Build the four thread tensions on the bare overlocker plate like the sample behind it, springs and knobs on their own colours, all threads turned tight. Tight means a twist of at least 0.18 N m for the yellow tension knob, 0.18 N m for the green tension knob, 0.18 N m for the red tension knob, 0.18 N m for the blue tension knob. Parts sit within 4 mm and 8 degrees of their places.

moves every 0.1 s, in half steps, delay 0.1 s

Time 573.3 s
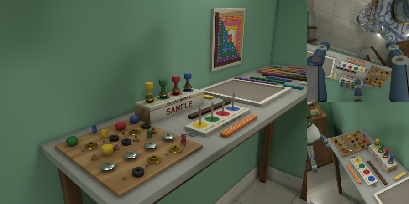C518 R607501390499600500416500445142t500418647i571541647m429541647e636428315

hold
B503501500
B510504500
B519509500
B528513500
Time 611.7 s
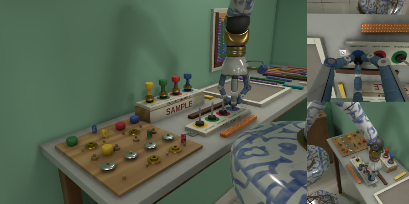C518 R564570450501600500403501476019t500483646i516509646m485509645e563447395

R500508500t500499500i501500500m499500500
Ri501500500m499500500
Rt500498500i501501500m499501500
Rt500498500i502501500m498501500
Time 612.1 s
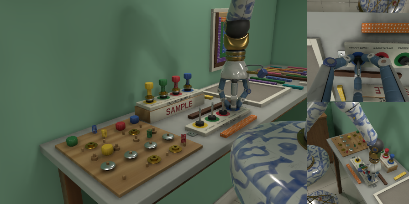C518 R564572450501600500403501476022t500481646i517509646m484509646e563448396

Rt500497500i503502500m498502500
Ri504502500
R500498500i503502500m499501500
R500488500t500495500i505503500m496502500
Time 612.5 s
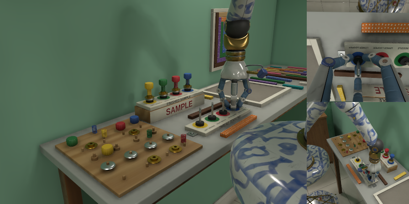C518 R564572450501600500403501475027t500478646i519510646m482511646e563448396

R500474500t500495500m495503500
R501448498
R499430497i501501501m497502501
R493438493500502500500
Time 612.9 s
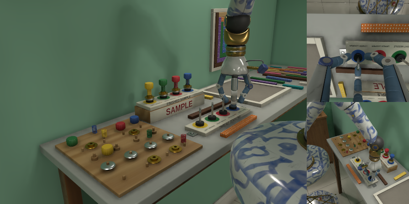C518 R563567450501600500403501475037t500473646i524513646m478513646e564446393

R484462484t500499500
R459484463500502500500
R437494444500502500500
R421498428500504500500e472482452
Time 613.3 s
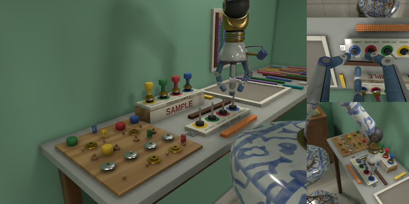C518 R559558446501600500403501477039t500472646i524514647m476514647e564440386

R415500422499504502500e470484451
R413500421499504502500
R414500419
R413500421498504499500
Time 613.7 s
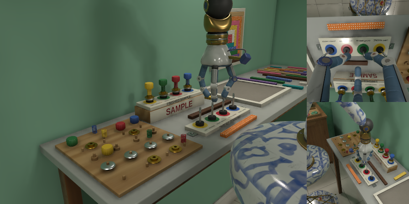C518 R542557431500600501402500479039t500472646i524514647m476514647e558437376

R413498421
R413500421499504502500
R415504422499504502500
R418522424499504502500
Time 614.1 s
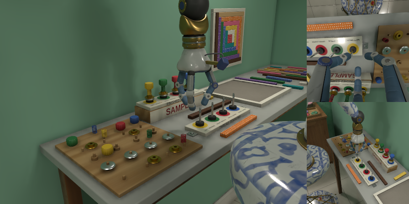C518 R524557414501600500402501482039t500472646i524514647m476514647e553435367

R424540430
R447542450499502502500
R468532472
R488518489
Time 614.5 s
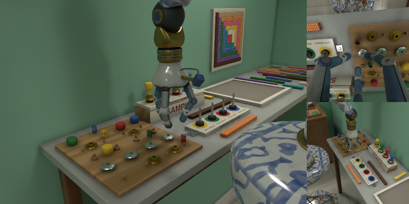C518 R509564401501600500401501484039t500472646i524514647m476514647e545438364

hold
R500500500500500500500
hold
hold
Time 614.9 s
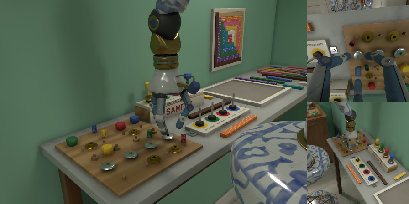C518 R507566399500600500401500484039t500472646i524514647m476514647e543439365

R503508499
R501518498
R500524500
R500524500
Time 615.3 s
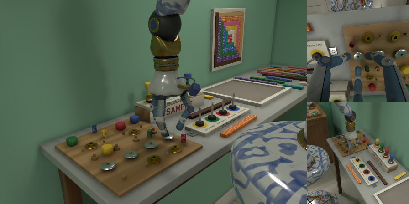C518 R507568399500600500401500484039t500472646i524514647m476514647e542440366

R500520500
R500514500t500502501i497498500m502498500
R500508500t500507501i495497500m504497500
R500504500t500510500i495497500m504497500
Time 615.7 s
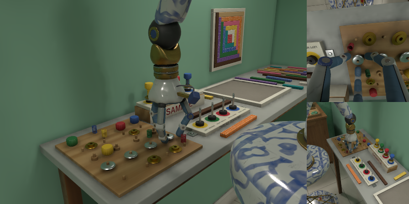C518 R507572399501600500401501484038t500472646i523513647m476514647e539442368

Rt500506500i495497500m505497500
Rt500501500i495498500m505497500
Rt500503498i497498498m503498498
Rt500507497i493496496m507496496
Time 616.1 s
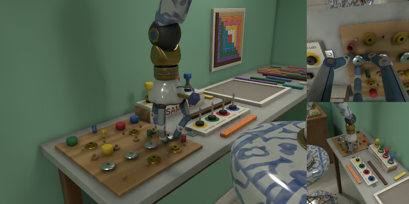C518 R507573399500600500401500484028t500479647i519511647m480511647e539442368

R502500501t500511495i489494494m511494494
R500488500t500510496
R503474502
R516448513500498500500i489493495
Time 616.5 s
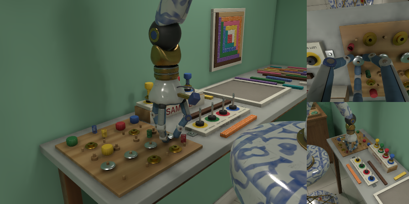C518 R507572399500600500401500484025t500481646i518511646m481511646e540442367

R533428527500496500500
R556436546500494500500e555472489
R575458564500494500500
R582482571498492499500
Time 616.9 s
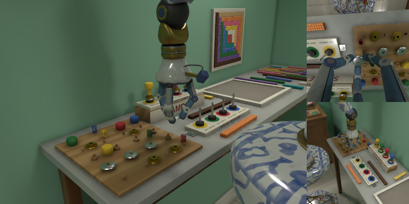C518 R514560404500600500402500482025t500481646i518511646m481511646e549436364

R580494568498492499500
R557504548501494498500
R532508528501496498500
R512506511
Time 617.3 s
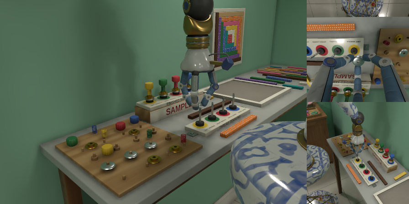C518 R529558417500600499403500477025t500481646i518511646m481511646e556435369

hold
hold
hold
R502502501
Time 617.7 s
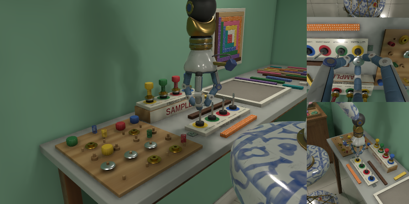C518 R531559418500600500403500476025t500481646i518511646m481511646e555436370

R504504501
R503506499
R501506498
R500506500
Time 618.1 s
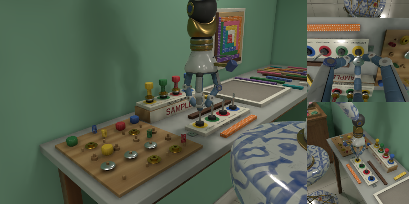C518 R531559418500600500403500476025t500481646i518511646m481511646e555436371

R502506501
R500504500
R500504500
R500504500
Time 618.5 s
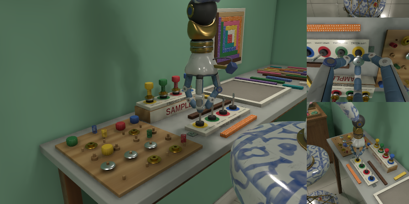C518 R531561418500600500403500476025t500481646i518511646m481511646e555436371

hold
Ri490492495m510495496
hold
hold
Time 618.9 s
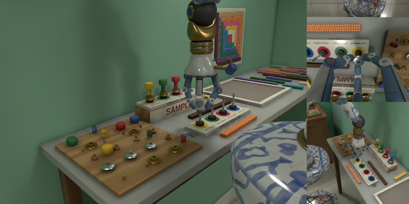C518 R531561418500600500403500476025t500481646i518510646m481511646e555436372

R500510500
R500524500
R500536500
R500540500
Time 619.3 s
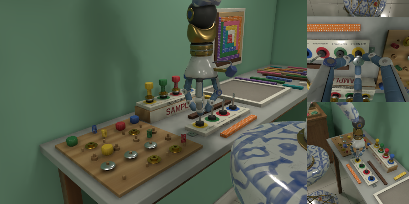C518 R531564418500600500403500476025t500481646i519510646m482511646e554437373

R500532500
R501524498t500506497i491495496m507496497
R501514498t500502499i497498499m502499499
Rt500499500i501500500m499500500
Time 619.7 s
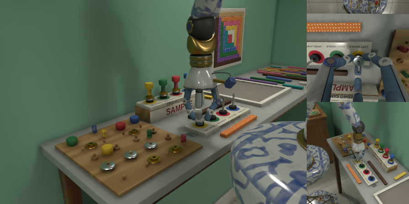C518 R531570419501600500403500476025t500481646i519510646m481511646e551440377

Rt500499500i501501500m499501500
Rt500498500i502501500m499501500
Rt500498500i502501500m498501500
Rt500494500i504502500m496502500
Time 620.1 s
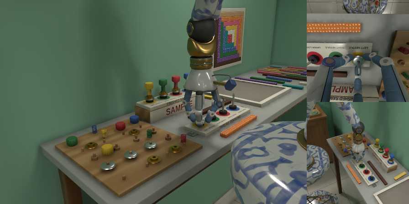C518 R531571418500600500403500476030t500478646i521511647m479512646e550441378

hold
Ri502502500m498501500
hold
R500488500
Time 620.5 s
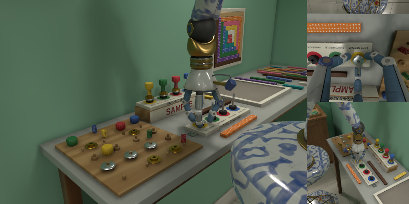C518 R531571418500600500403500476039t500473647i524513647m476514646e550441378

R500474500
R498448499
R493432496
R476442479500502500500
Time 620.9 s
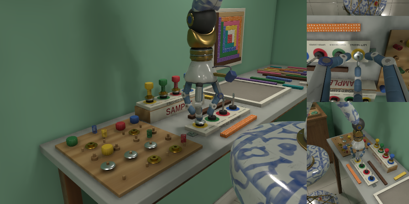C518 R531564418500600500403500476039t500473647i524514647m476514646e553438374

R454466460500504500500
R432488440500506500500
R418498429500506500500
R412500422500506500500e464504467
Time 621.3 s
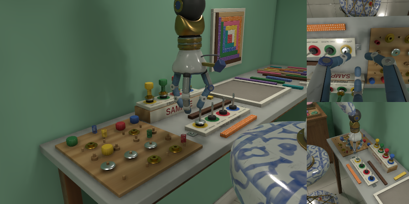C518 R520557409500600500402500479039t500473647i524514647m476514646e554435366

R412504422e461508469
R414522426499504502500e451516477
R422540434499506502500e444524487
R444542451
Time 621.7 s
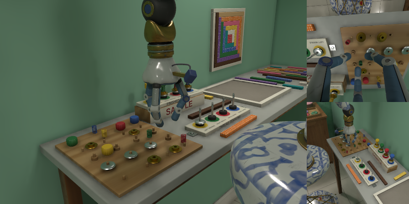C518 R502560394501600500402501483039t500473646i524514647m476514646e546436360

R469534470
R488518489499502502500
hold
hold
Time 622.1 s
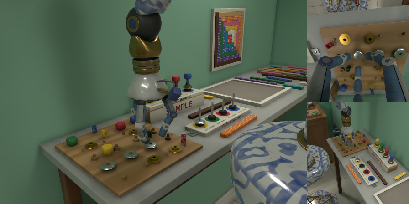C518 R496566388501600500401501485039t500473646i524514647m476514646e538440359

hold
hold
R500508500
R500518500
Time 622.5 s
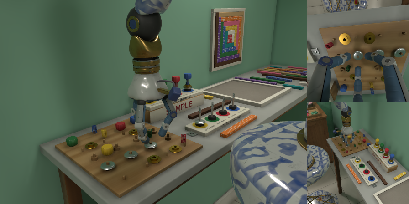C518 R496566388500600500401500485039t500473646i524514647m476514646e538440359

R500524500
R501526498
R501522498
R500514500t500503500i497498500m502499500
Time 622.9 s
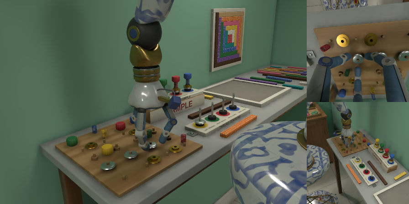C518 R496571388500600500401500485039t500473646i524514647m476514646e535442361

R500508500t500505500i495497500m507496500
R500504500m508495500
Rt500505500i495497500m504498500
Rt500502500i495497500m499500500
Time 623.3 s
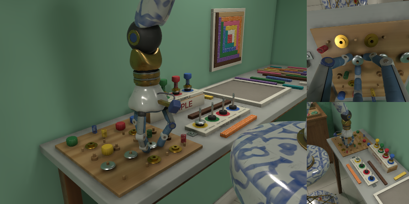C518 R496573388500600500401500485030t500477647i520512647m481511647e534443362

Rt500502499i498499499m503498499
R502502501t500505498i494496497m508495497
R502500501t500508496i491494495m513492494
R502490501t500508496
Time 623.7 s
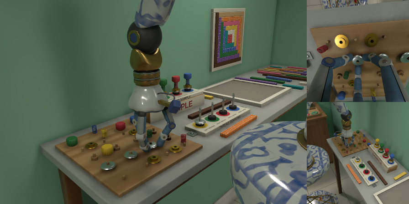C518 R496573388500600500401500485027t500478646i518510646m482511646e534443362

R505474503t500506497i492496496m509495496
R519448515500498500500t500504499i494497497m507496497
R535428530t500504499i493496497
R553436550500496500500m508496497
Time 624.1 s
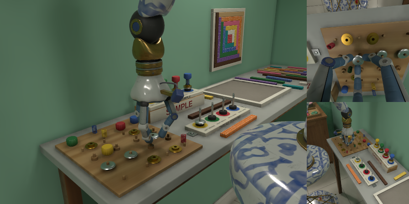C518 R499565390500600500401500484026t500478646i518511646m482510646e538440361

R567458561t500506497i491495496m509496496
R574480569499496497500t500507497m510495495
R578494571499496497500i490494495
R578500571500496500500
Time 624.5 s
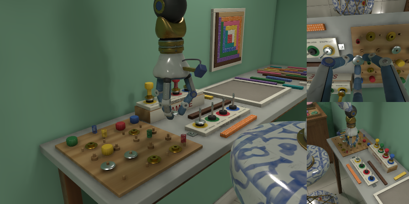C518 R513558403500600500402500481025t500479646i519510646m483509646e550435362

R578500571500496500500t500504499i493496497m506498498
R576500570501496498500
R576500570501496498500i493497497
R574500566501496498500t500506498i492496497m508497497e513506528
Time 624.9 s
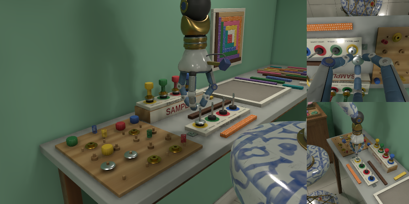C518 R529558417500600499402500478026t500478646i519510646m482510646e555435369

R568500560t500505498i493497497m507497497
R548502544501498498500
R528506526500498500500
R512504511
